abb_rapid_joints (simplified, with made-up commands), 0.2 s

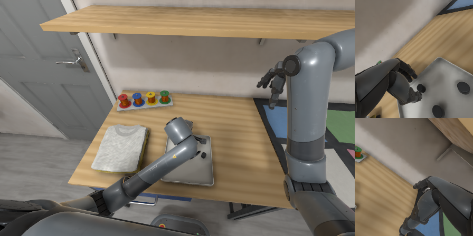R joints 34 25 -1 122 24 -115 23, 556 -252 1092, 0 0 -100, 100 0 0, 96, tips 17 -13 122, 29 106 123, 6 107 125, -18 107 121. L joints 10 13 -45 117 -9 -87 44, 485 22 855, 0 -1 -100, -100 9 -1, 38, tips 16 -20 124, 26 -74 125, 6 -74 125, -13 -40 67. Torso joints 648. Base. Head 9 49. Camera 127 12 1400, 65 10 -75, 15 -99 0
T_ROB_R: MoveAbsJ [34.0,25.0,-0.8,122.2,23.8,-115.4,22.7], v10, fine, tool0;
T_ROB_R: g_MoveTo 96.0;
T_ROB_R: Set_thumb [16.8,-12.7,121.9];
T_ROB_R: Set_index [29.1,106.0,123.5];
T_ROB_R: Set_middle [5.6,107.0,124.6];
T_ROB_R: Set_ring [-18.0,106.8,121.1];
T_ROB_L: MoveAbsJ [10.4,13.0,-44.5,116.6,-9.1,-87.0,44.2], v10, fine, tool0;
T_ROB_L: g_MoveTo 38.1;
T_ROB_L: Set_thumb [16.4,-19.6,123.6];
T_ROB_L: Set_index [26.0,-74.4,125.2];
T_ROB_L: Set_middle [5.6,-74.2,124.7];
T_ROB_L: Set_ring [-13.1,-40.4,67.0];
Set_torso [648.3];
Set_base [0.0,0.0,0.0];
Set_head [8.6,48.7];

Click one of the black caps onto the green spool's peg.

T_ROB_L: MoveAbsJ [9.7,13.3,-44.9,116.1,-9.6,-85.9,44.6], v20, fine, tool0;
T_ROB_L: Set_thumb [16.4,-19.5,123.9];
T_ROB_L: Set_index [26.0,-74.3,125.2];
T_ROB_L: Set_middle [5.6,-74.6,124.8];
T_ROB_L: Set_ring [-13.1,-40.4,67.1];
Set_base [0.2,0.0,0.0];
Set_head [8.7,48.7];
